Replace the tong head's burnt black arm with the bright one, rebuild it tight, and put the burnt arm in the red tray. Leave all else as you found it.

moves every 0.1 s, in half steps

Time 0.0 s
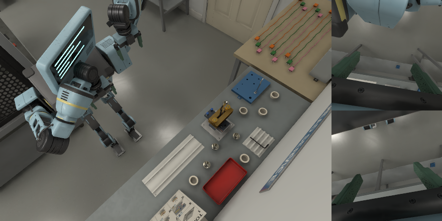C561 R409700383500600499574501567110e373675321 L444677437500600500574501567110e453651508

hold
R500494500 L500496500
R500482502e508498505 L498484502e512492497
R498468502e509488507 L498468502e518478496
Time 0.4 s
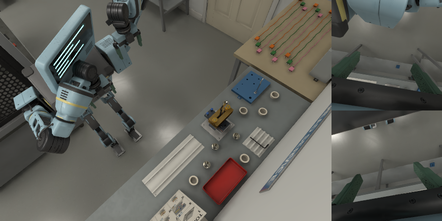C561 R409698383500600499574500567110e374674322 L444675437500600500574501567110e454651507

R500456500498500500500e505474509 L500454502498500498500e512466497
R500446500498500498500e503466512 L498446502e506460497
R498450502e499464510 L498450502e502458498
R498458502e495464506 L498458502e500458502
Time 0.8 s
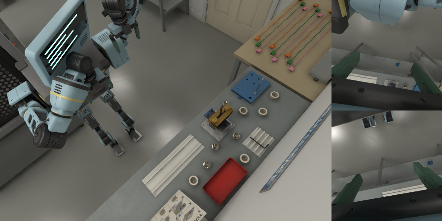C561 R408686384501600498574500567110e375667324 L444663437501600499574500567110e456642507

R500462500e493464505 L500462500e498458504
R500462500e493464507 L500462500e497458506
R500460500e491462507 L500460500e495456506
R500462500e489462507 L500462500e495456506
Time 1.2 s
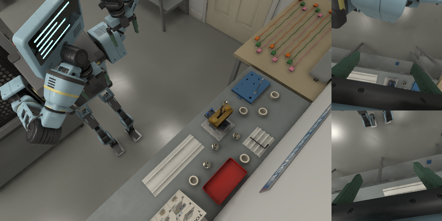C561 R409677384501600498574500567110e373659325 L444654438501600499574500567110e455632507

R500466500e487464507 L500464500e495456506
R500468498e487466507 L500466498e495456506
R502476498e485472507 L502474496e498458504
R502492496502500502500e488484503 L505490494502500502500e502470502
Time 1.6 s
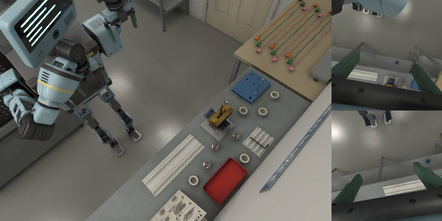C561 R409670383501600499574500567110e370652327 L444648437500600499574500567110e454623508

R502502496 L505502494e504488498
hold
hold
hold
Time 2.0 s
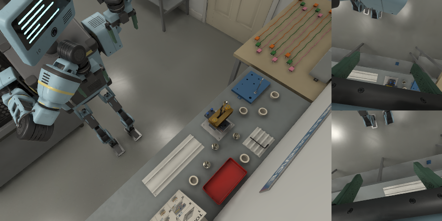C561 R409671383500600499574501567110e369652326 L444649436499600500574501567110e455621508

hold
B501501500
B503504500
R502500500 B506509500
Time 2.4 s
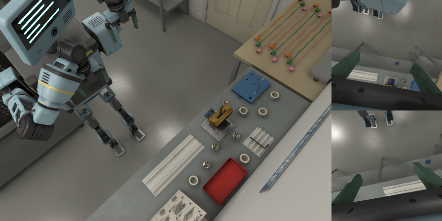C561 R410671383500600499574500567110e370651327 L445648436500600500574500567110e456621508

L504500502 B509514501
B512518501
B515521501
B518524501
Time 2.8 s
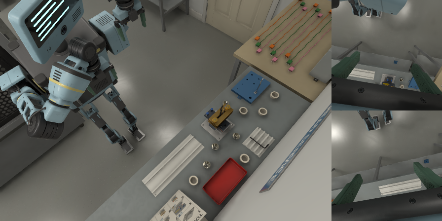C561 R420671385500600499574500568110e379651328 L455649439500600500574501567110e464621509

B520528502
B522531502
B523533502
B524535502
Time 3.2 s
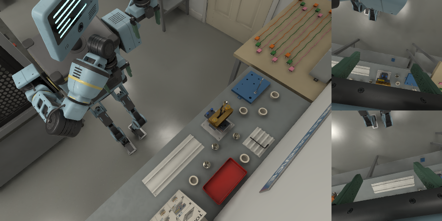C561 R438671387500600499573500568110e396651330 L472649441500600500573501568110e480621512

B525536502
B526537501
B526537501
B526537502
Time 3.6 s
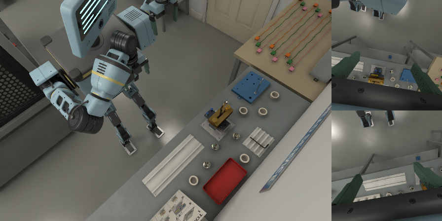C561 R458671390500600499573500568110e416651333 L492649444499600500573501568110e499621515

B526536502
B525535502
B524534502
B522532502
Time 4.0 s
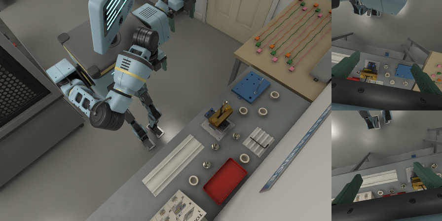C561 R477671393500600499573501569110e436651335 L511649447499600500573501569110e518621518

B520529501
B518525501
B516522501
B513519501
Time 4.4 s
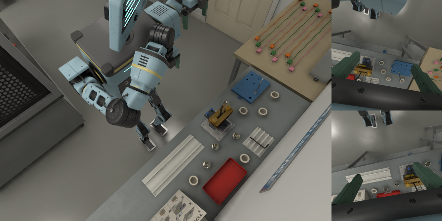C561 R490671395500600499572501569110e450651337 L524649449499600500572501569110e531621521

B510515501
B507510501
B505506500
hold
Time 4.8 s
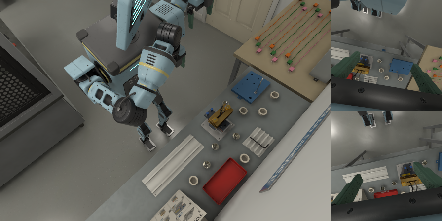C561 R495671396500600499572501569110e456651338 L529649450499600500572501569110e537621522

hold
hold
hold
hold
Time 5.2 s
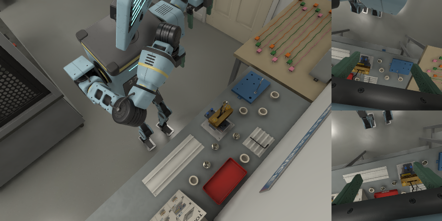C561 R494671396500600499572500569110e456651338 L528648450500600500572501569110e537621521

hold
hold
hold
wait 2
L502500500500498500500
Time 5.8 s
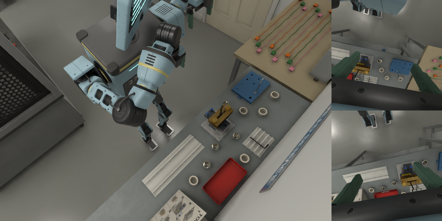C561 R495671395500600499572500569110e456651338 L529648450500600500572501569110e537621522

L506500503498496500500
L510498505496492502500
L511498507496490504500e495506514
L513498509496488504500e490506517
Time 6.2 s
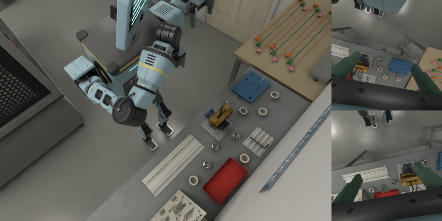C561 R495671395500600499572500569110e456651338 L531648451498600497569503573110e537623523

L517498512494484503500e494512520
L521498512492482503500e496516522
L523498514492480503500e494518524
L525500516491478505500e496522524
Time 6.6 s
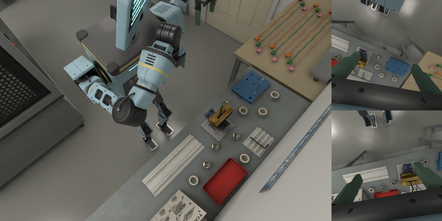C561 R495671395500600499572500569110e456651338 L535648454496600491558509581110e536626528

L528502519491476507500e496524526
L530502519489474509500e495526528
L530504519489472509500e497530528
L532506521489472511500e497534528
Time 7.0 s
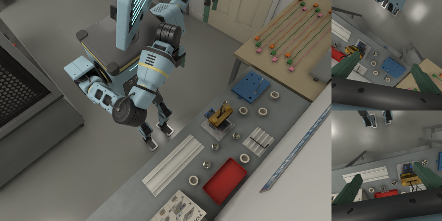C561 R495671395500600499572500569110e456651338 L541649458492598483540519590110e535632534

L534508521487472511500e497536528
L536512521487472513500e500540526
L536514519489472515500e502540522
L537518517490472517500e506542519
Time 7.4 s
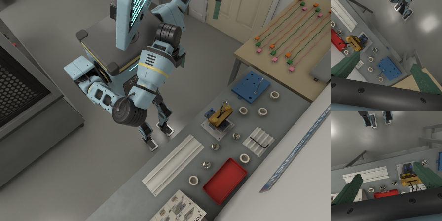C561 R495671395500600499572500569110e456651338 L549651462487595471517531593110e535641540

L537520515490474517500e508544517
L537524513490474517500e509546513
L535528509490476519500
L534528503492476521500
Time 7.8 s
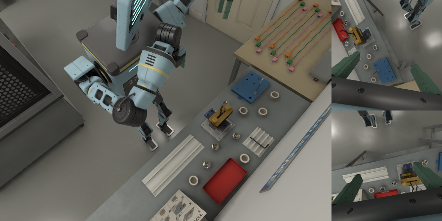C561 R495671395500600499572500569110e456652338 L557657465480590460494539592110e538652543

L532528499492478521500e516542501
L533532495494480520500e522546496
L531534489496482520500e525544490
L528534484498482520500e525538486
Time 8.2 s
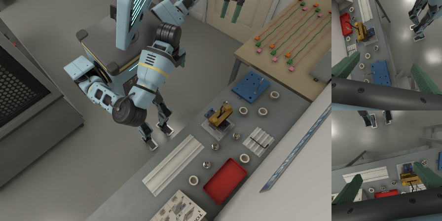C561 R495671396500600499572500569110e456651338 L564663464473584453473541587110e542661542

L526532480500484520500e526536484
L524530476502486520500e526528480
L523532472504486518500e528524476
L519530470505488516500e528524478
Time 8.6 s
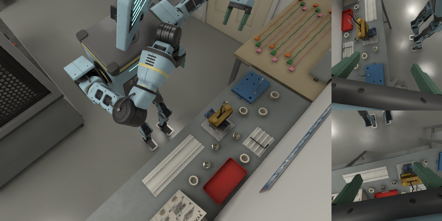C561 R495671395500600499572501569110e456652338 L569671459466580450457534584110e548668538

L517524467505490514500e524518476
L515524467507490513500
L513524465509490513500
L511520467509490511500
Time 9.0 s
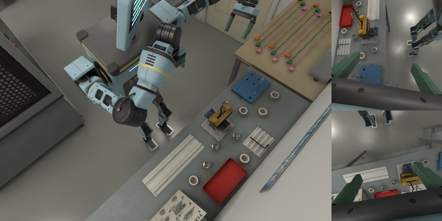C561 R495671395500600499572501569110e456651338 L573676452461578451448525582110e553671532

L511520469511490509500e523502472
L511516471511492507500e520500474
L509514471512492505500e520496474
Re500504496 L509514473512492505500e514486479
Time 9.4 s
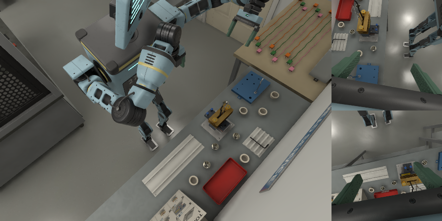C561 R495671395500600499572500569110e456651338 L575680445460580456441514580110e558671526

L508510477512492503500e514482483
L510506479512490501500e512482481
L510504481512490501500e512482483
L508506483510492501500e509484485
